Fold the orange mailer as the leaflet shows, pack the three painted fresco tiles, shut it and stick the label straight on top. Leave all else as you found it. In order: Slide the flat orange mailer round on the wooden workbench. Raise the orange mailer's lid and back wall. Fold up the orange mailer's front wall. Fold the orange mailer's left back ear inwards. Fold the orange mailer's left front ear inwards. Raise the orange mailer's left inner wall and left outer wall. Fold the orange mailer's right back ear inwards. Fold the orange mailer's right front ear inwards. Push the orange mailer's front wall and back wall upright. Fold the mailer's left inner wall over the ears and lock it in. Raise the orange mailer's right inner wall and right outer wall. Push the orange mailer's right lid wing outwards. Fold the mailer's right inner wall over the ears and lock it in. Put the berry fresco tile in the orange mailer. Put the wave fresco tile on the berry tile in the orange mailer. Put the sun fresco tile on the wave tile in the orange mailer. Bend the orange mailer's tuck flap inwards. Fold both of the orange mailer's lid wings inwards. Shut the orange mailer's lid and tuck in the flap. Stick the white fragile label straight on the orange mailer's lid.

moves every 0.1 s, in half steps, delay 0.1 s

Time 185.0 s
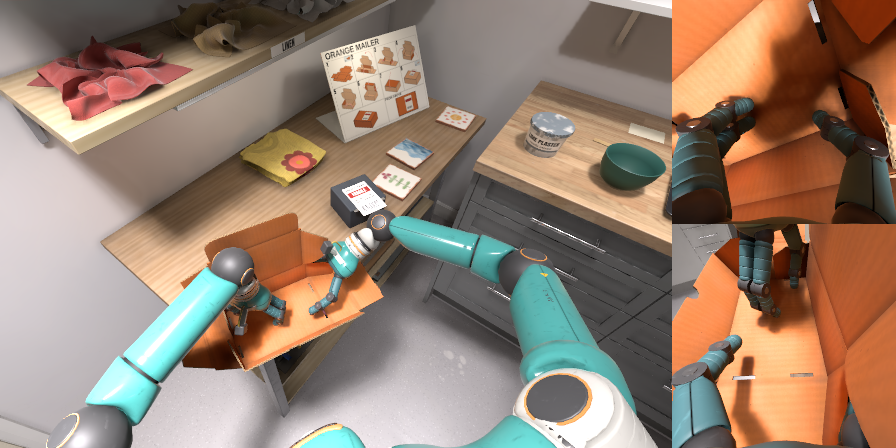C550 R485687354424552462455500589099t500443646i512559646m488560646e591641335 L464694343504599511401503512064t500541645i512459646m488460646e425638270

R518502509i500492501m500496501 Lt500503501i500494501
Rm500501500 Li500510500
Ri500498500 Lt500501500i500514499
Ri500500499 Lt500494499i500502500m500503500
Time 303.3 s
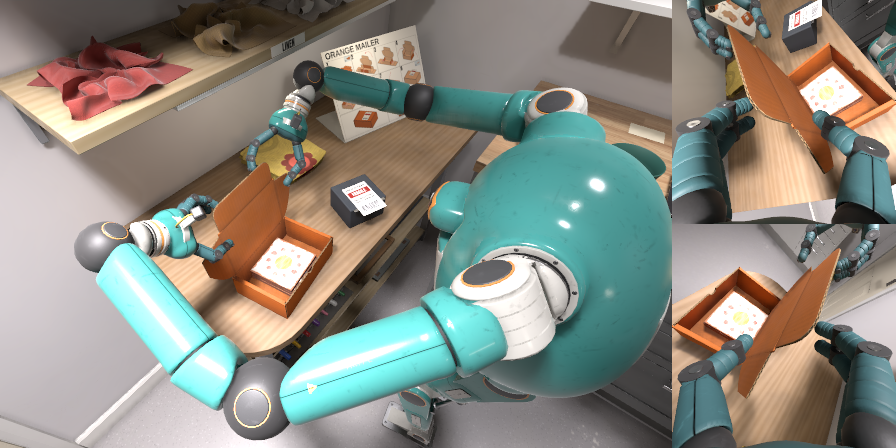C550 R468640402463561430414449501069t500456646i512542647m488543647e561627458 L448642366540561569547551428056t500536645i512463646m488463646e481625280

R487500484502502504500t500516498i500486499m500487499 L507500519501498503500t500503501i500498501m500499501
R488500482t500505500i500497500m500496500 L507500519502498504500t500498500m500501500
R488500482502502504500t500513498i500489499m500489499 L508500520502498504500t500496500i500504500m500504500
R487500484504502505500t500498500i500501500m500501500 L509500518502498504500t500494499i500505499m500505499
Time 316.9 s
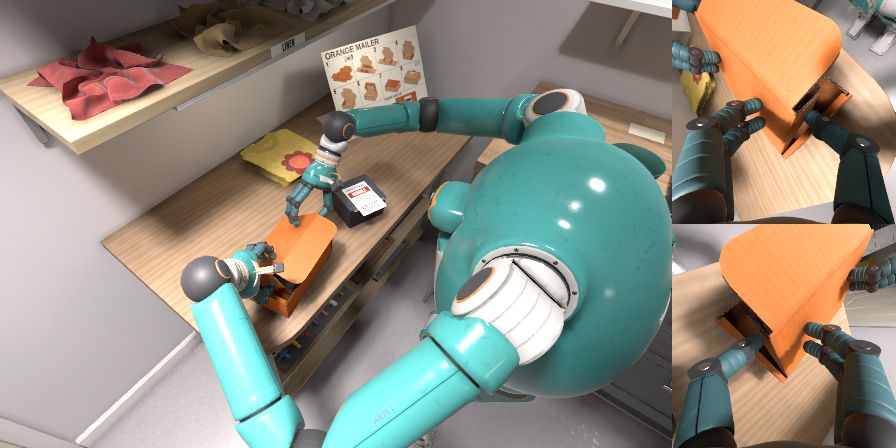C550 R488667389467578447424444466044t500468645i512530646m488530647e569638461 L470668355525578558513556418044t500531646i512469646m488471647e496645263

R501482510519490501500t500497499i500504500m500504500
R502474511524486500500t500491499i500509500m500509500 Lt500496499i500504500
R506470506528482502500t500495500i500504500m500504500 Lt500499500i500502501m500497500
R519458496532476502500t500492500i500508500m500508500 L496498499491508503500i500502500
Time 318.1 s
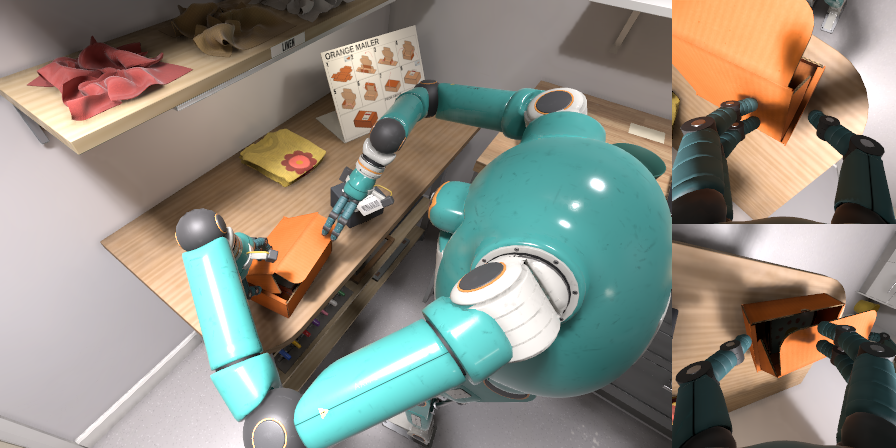C550 R507663382457585471471456415073t500454645i512544646m488545647e567628464 L466666353522593529487532406055t500536645i512464647m488465647e486635273

R494526501 Li500502499
R492526504 Li500502500
R490526508
R487526508m500499500
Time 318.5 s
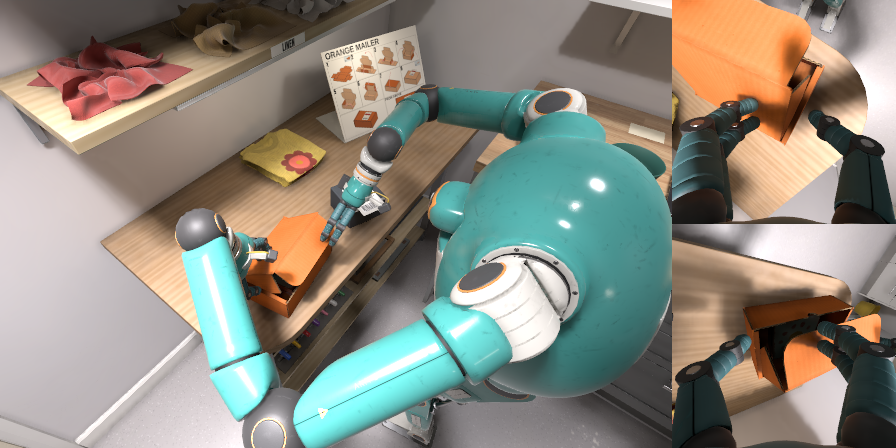C550 R506669382457586471471456415074t500454645i512545646m488546647e568631464 L466666353522593529487532406054t500536645i512465646m488465647e486635273

R486524507
R483520508 Li500499500
R481518511m500497500
R478516512
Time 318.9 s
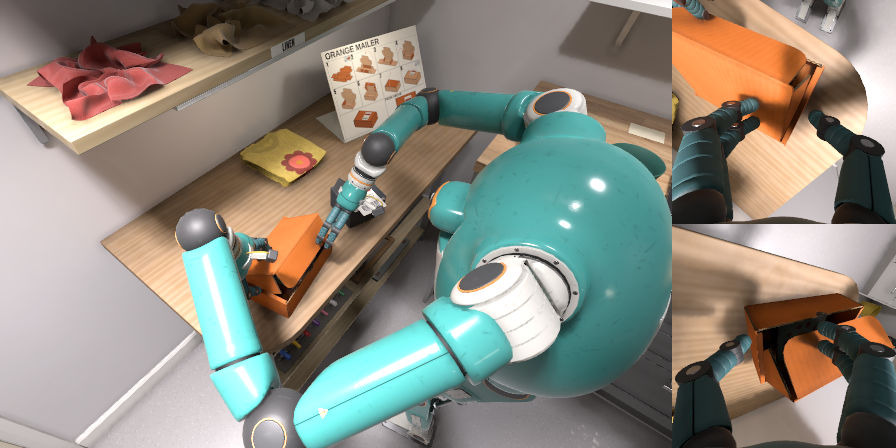C550 R503673384457585470471456415074t500454645i512545646m488547646e569633464 L466666353522593529487532406054t500536645i512465646m488465647e486635273

R478516512 L500502500
R486518507 L504510498503504502500
R497522501m500496500 L509518494507508504500
R504522498 L513522492507508504500
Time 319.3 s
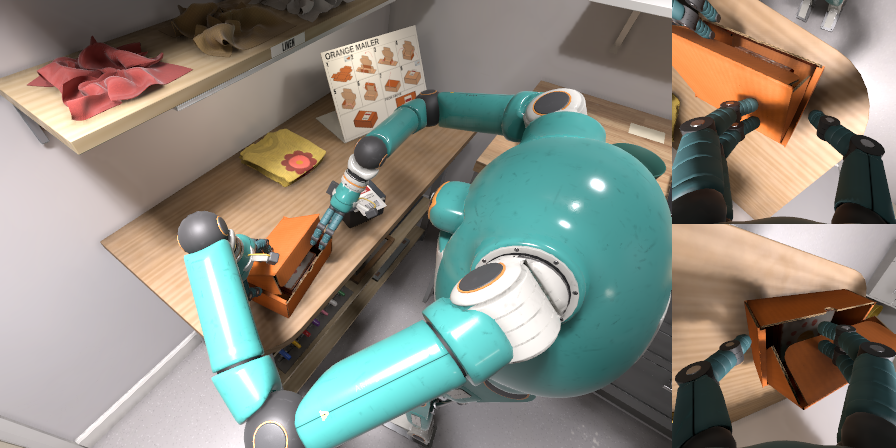C550 R500676385458585470471456415074t500454645i512545646m488547646e569635463 L467667353521593530485533407055t500536645i512464646m488465647e486635273

R507522497m500496501 L513524494507508504500i500501501
R508520498 L513526494506510506500
R514516497 L512528493506512506500i500502501
R528494502 L513530494503512507500i500503500
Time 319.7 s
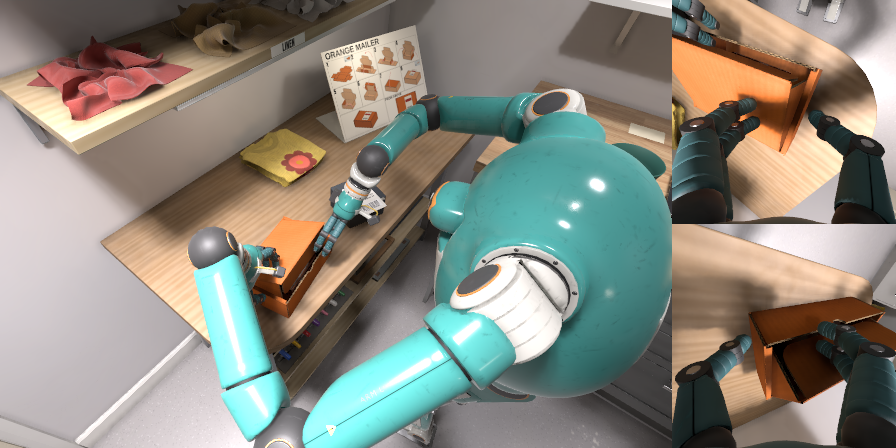C550 R502681384458586470471456415073t500454645i512545646m488544647e571638463 L469672352519592534478538410056t500536645i512462647m488465647e490638268

R543470507 L514530493503510507500
R553458511e522474529 L513530494500510507500i500504500
R555460508m500502499 L512530493499512509500i500504500
R535476505 L511530495499512509500i500505500
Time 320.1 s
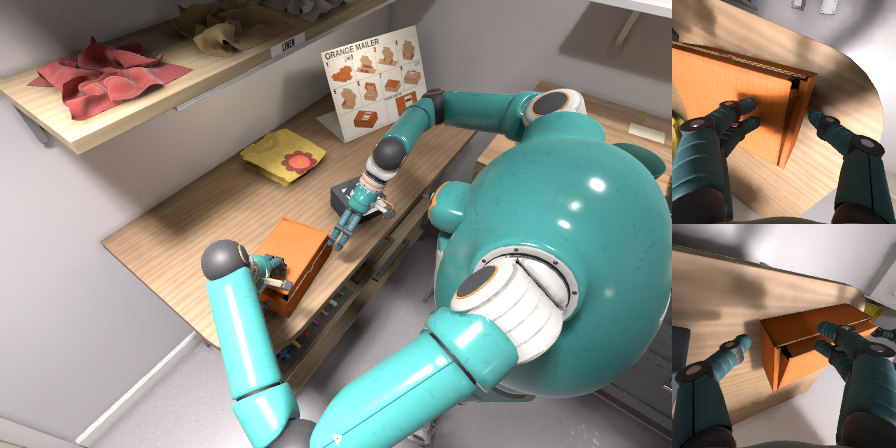C550 R512676386457586471471456415072t500454645i512545646m488543647e575636467 L471678351517592534469538413055t500536645i512463647m488465647e492641265

L508528496497510508500
R500498500m500501500 L504518498497506505500
L503508499i500501500
L503508499497500501500i500501500
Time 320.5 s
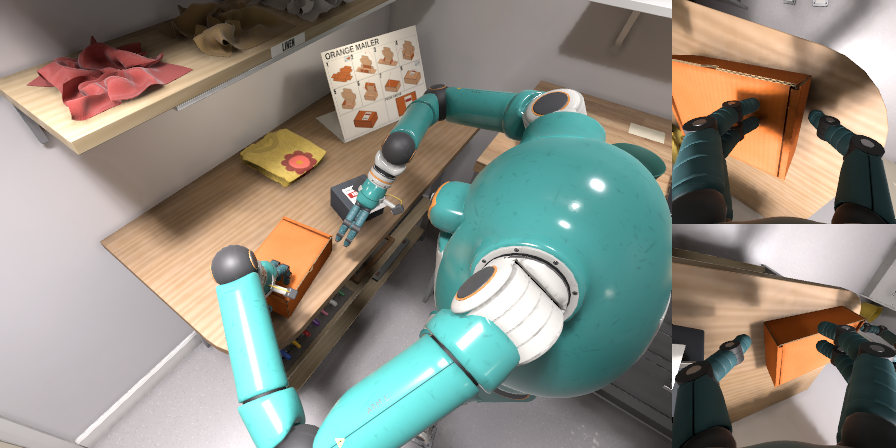C550 R515673386458586471470456415073t500454645i512545646m488545646e576634469 L472682350515593533462536415055t500536645i512465647m488464646e494642264

hold
R500500500 Li500501500
Li500501500
Rt500503500i500498500m500497500 L503506499t500498500i500502500m500503500
R501496506t500509500i500493500m500493500 L501494496t500491498i500507499m500506499
R505494511t500503500i500497500m500497500 L498478492t500479495i500516497m500516497
R508492513t500508500i500493500m500493500 L494462491t500467488i500527493m500527493
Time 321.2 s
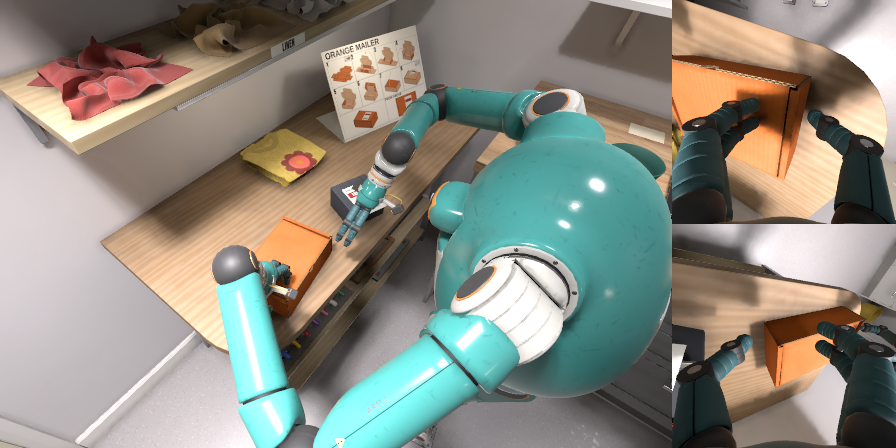C550 R515673386458586471470456415071t500455645i512544646m488544646e577634469 L473682350515593533462536415053t500535645i512465646m488464646e494642264

R507492514t500522496i500483498m500483498 L494458491t500464482i500531489m500531489
R507492514t500503500i500497500m500497500 L494460491t500513505i500492503m500493503
R508494513t500514497i500488498m500488498 L495464489t500526511
R507494514t500493502i500503501m500503501 L497478493
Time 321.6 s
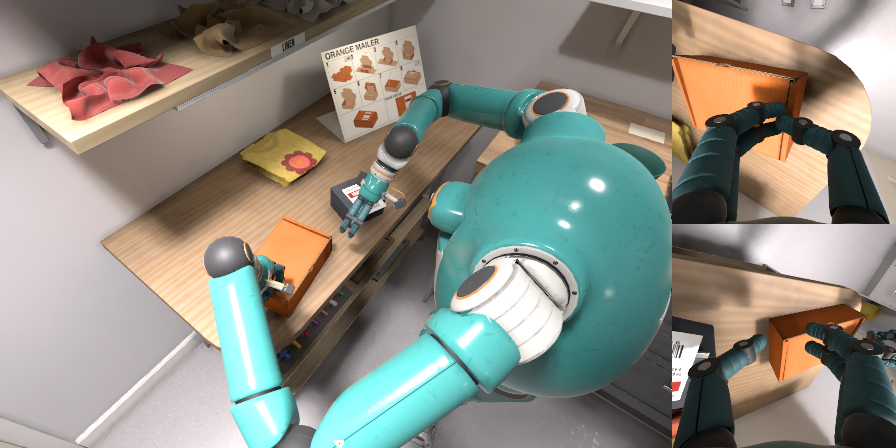C550 R517671390458586471471456415041t500472644i512531646m488531646e579632471 L471673347514594532462535414000t500503635i512492640m488490640e492637263

R506492513t500497501i500500501m500500501
R506492513 L500498500
R508494513t500502500i500497500m500497500
R508494513t500510498i500492499m500492499
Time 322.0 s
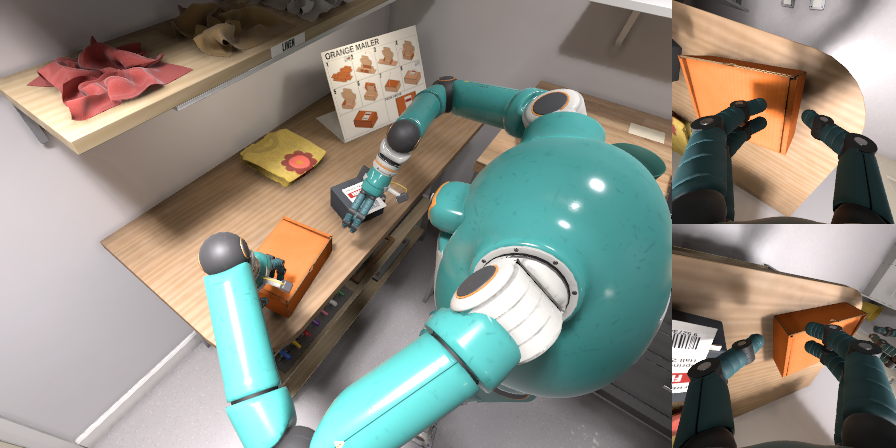C550 R518670393458586471470456415045t500468645i512531647m488531647e582630473 L471670346515594531462535414039t500529645i512473646m488473646e492636262

R506494513t500502500i500498500m500498500
R504496508t500512497i500490498m500490498
Rt500497501i500502500m500501500
hold
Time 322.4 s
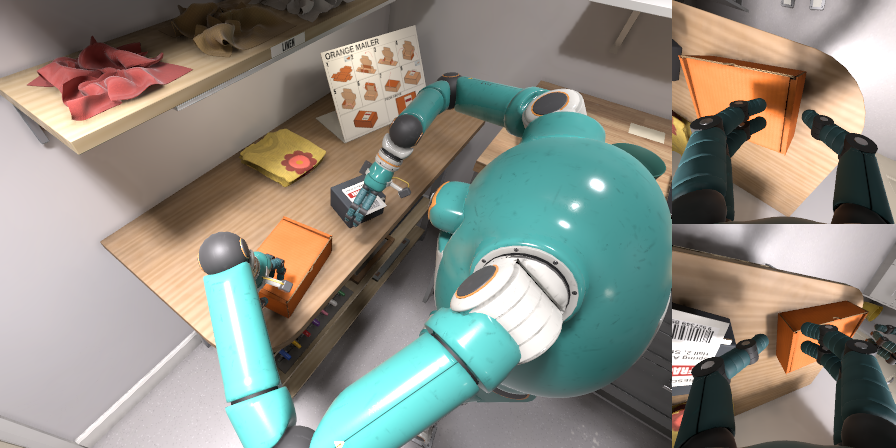C550 R519669395458586471470456415033t500475644i512525646m488525646e585629475 L471670346515594531462535414039t500529645i512473646m488472646e492636262

Rm500505501
Ri500502501
hold
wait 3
R511494541503502495500
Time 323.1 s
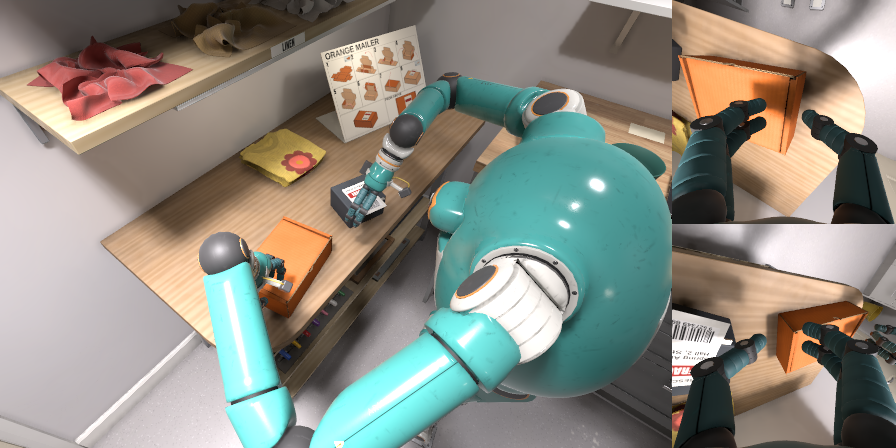C550 R519669395458586471470456415039t500472645i512528647m488528646e585629475 L471670346515594531462535414039t500529645i512473646m488472646e492636262

R522488582508506491500
R526486597509506489500
R528488595509506487500 L502500501
R528488595509506487500
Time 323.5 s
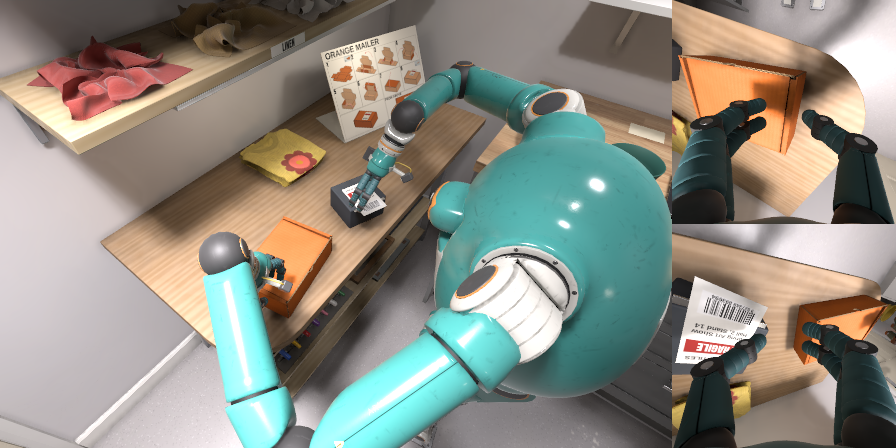C550 R523667409461589476466462414039t500472645i512528647m488528646e594622481 L471670346515594531462535414039t500529645i512473646m488472646e492636262

R525486589509506489500
R514492555
R505498518502502497500
hold
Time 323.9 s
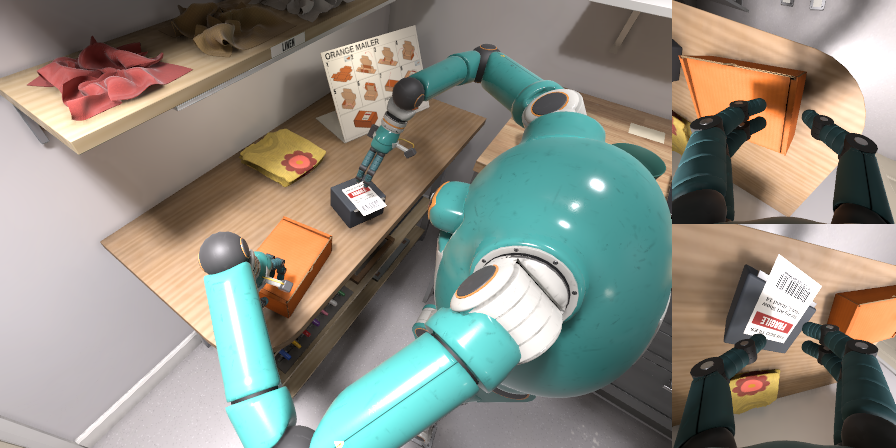C550 R528664426467593482460469414039t500472645i512528647m488528646e606614484 L471670346515594531462535414039t500529645i512473646m488472646e492636262

R498500499
hold
B498503496
B494508490
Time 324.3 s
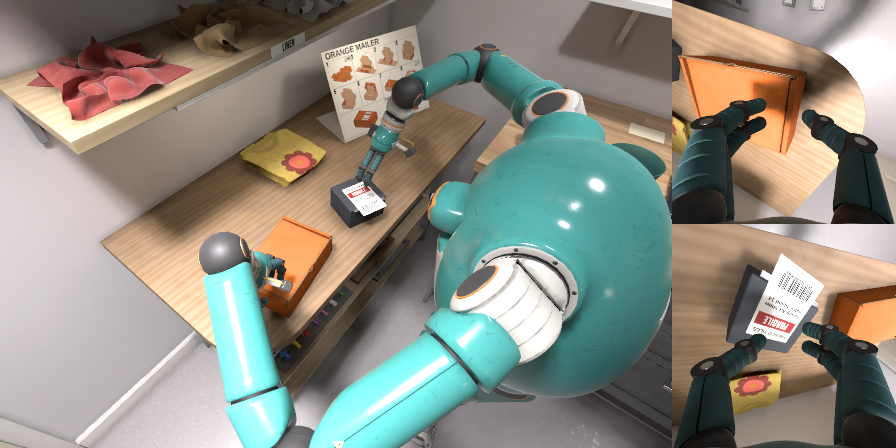C550 R528664427468593483459470414039t500472645i512528647m488528646e606614484 L471670346515594531462535414039t500529645i512473646m488472646e492636262

B490514483
B487520476
B483525470
B481528465
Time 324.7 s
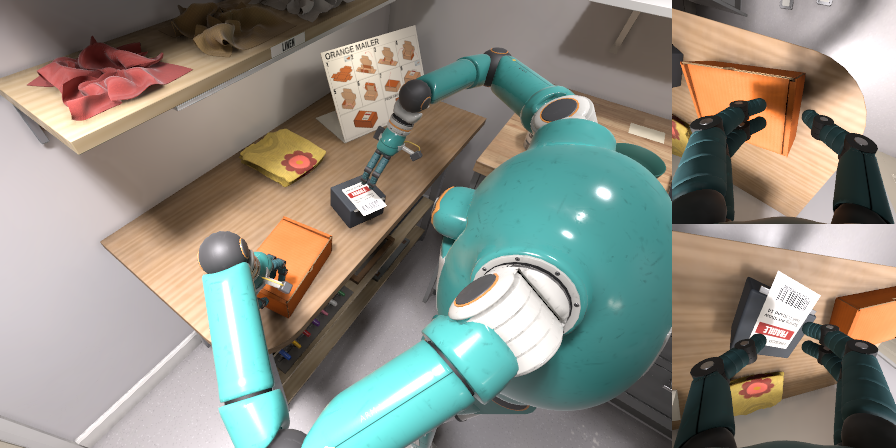C550 R532664424467593484455470416039t500472645i512528647m488528646e613614477 L472670346516594531458534416039t500529645i512473646m488472646e488636261

B479532461
B477535458
B476536456
B476536455
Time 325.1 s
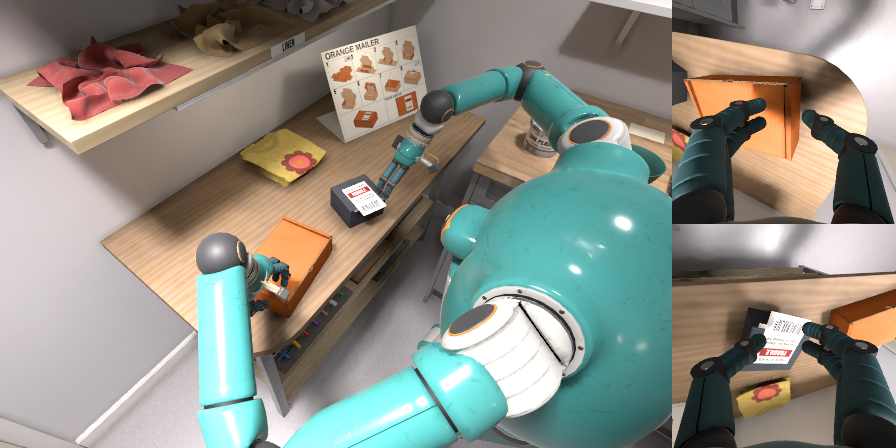C550 R542664414465593488446470422039t500472645i512528647m488528646e628614458 L473670344519594528449534421039t500529645i512473646m488472646e479636257

B477536456
B478535458
B479532460
B481528464
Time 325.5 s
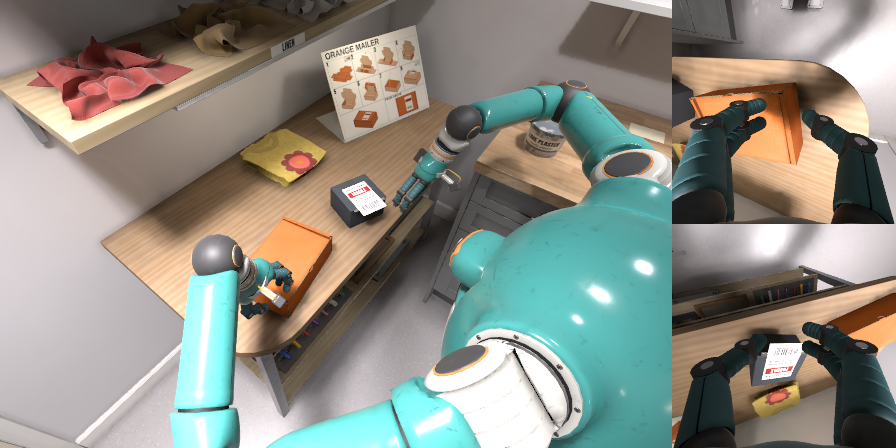C550 R552664402464593493436470430039t500472645i512528647m488528646e643614433 L474670341523594526439535429039t500529645i512473646m488472646e468636255

B483524470
B486520476
B490514482
B494509489
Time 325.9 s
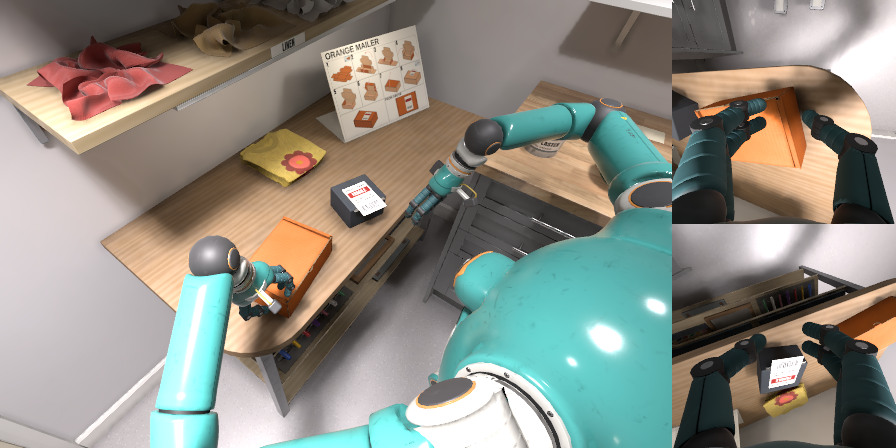C550 R557664392463593497429470436039t500472645i512528647m488528646e651614415 L474670340526594523432535435039t500529645i512473646m488472646e461636254

hold
hold
B500500500
hold
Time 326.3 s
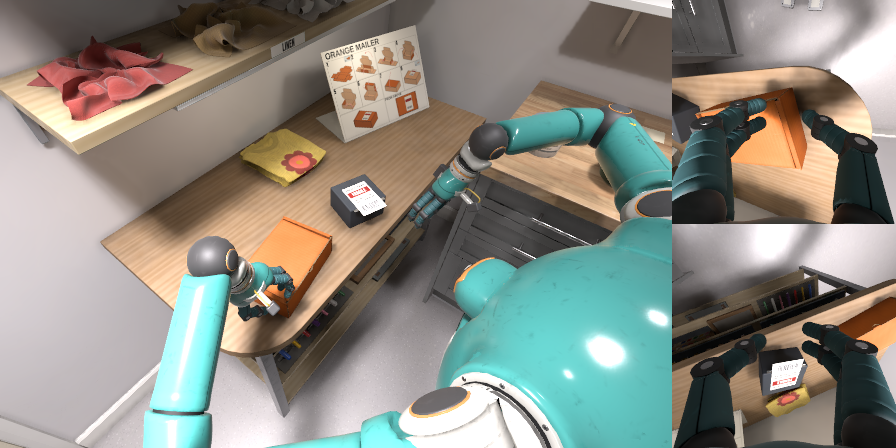C550 R558664390463593498428470438039t500472645i512528647m488528646e653614411 L474670339526594523431535437039t500529645i512473646m488472646e459636254

R497502501500504500500
R495504504500510500500
R494510508499518497500
R492512512501524498500
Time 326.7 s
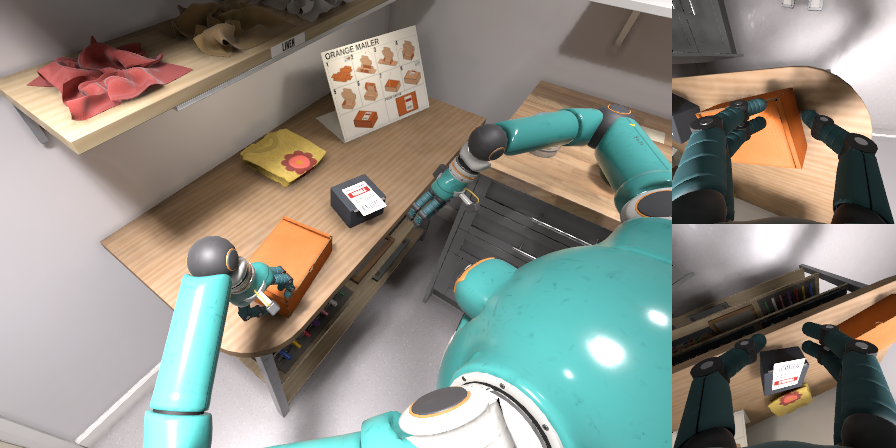C550 R558665391463593499426470440039t500472645i512528647m488528646e652614411 L474670339526594523431535437039t500529645i512473646m488472646e459636254

R488512514501532498500
R487514516500538500500
R484516516502542501500
R483516518502546504500
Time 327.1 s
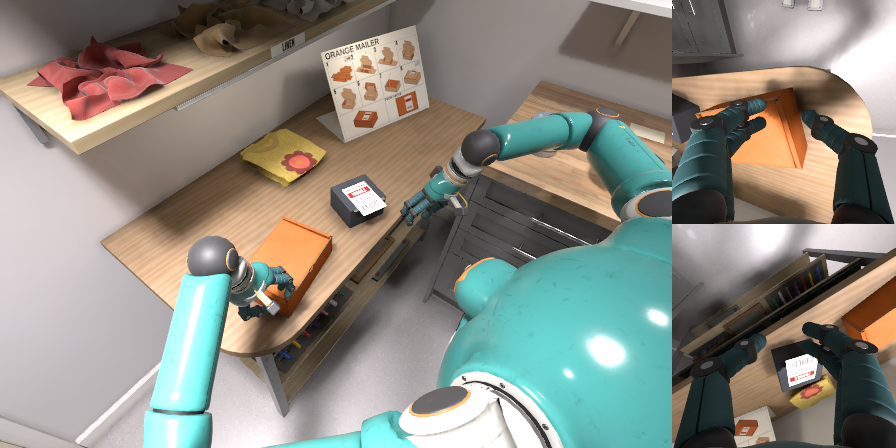C550 R556668394465594507414471459039t500472645i512528647m488528646e648617412 L474670339526594523431535437039t500529645i512473646m488472646e459636254

R479514520503550507500e469516503
R477514520502554508500e467514502
R475512519504556512500e464518500
R476508518503558517500e464520500
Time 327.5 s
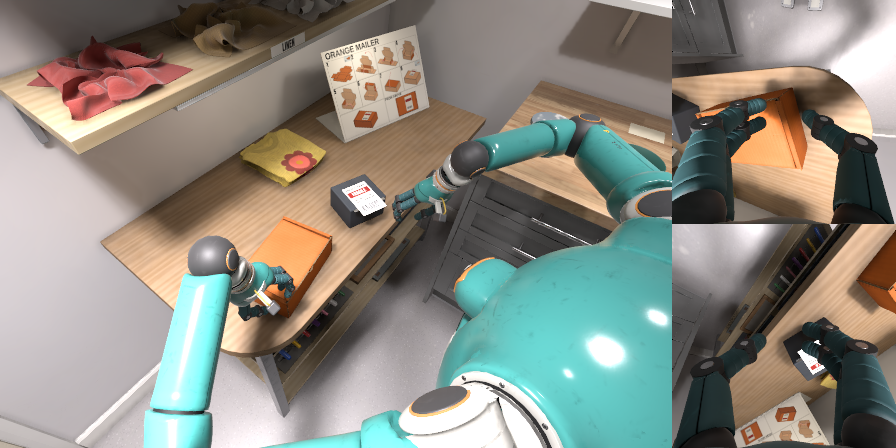C550 R551671398467592521406468493039t500472645i512528647m488528646e641621413 L474670339526594523431535437039t500529645i512473646m488472646e459636254

R476508515504558519500e464522500
R473504515504556522500e463520497
R474498514505552525500e466516497
R476500510502548526500e469516496
